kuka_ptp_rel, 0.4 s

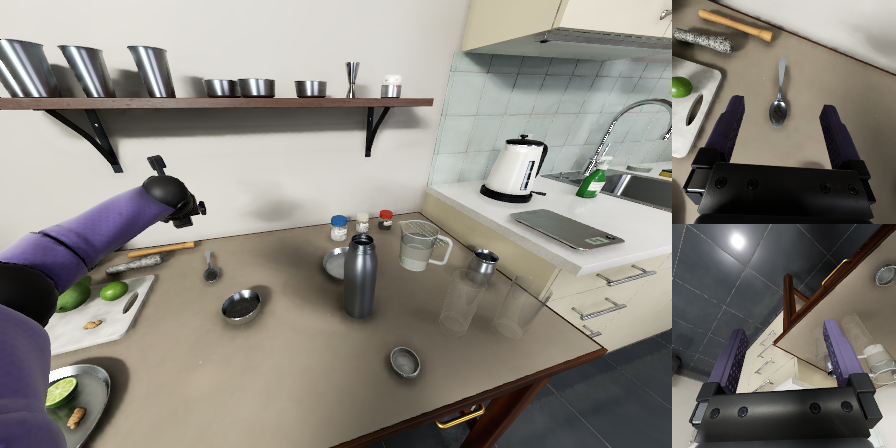R joints -11 135 39 92 -46 99 -151, 321 -231 358, 0 0 -100, 0 100 0, 68. L joints 83 86 -68 72 43 -61 -125, 370 608 242, 40 72 -57, 88 -48 0, 68. Torso joints 316. Camera 130 47 485, 76 44 -48, 50 -87 0

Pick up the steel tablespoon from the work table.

R: PTP_REL {A1 0.14, A2 -0.12, A3 -0.03, A4 0.13, A5 -0.02, A6 0.04, A7 0.04}
L: PTP_REL {A1 -3.65, A2 -1.51, A3 -1.84, A4 -2.56, A5 -0.63, A6 4.32, A7 4.13}
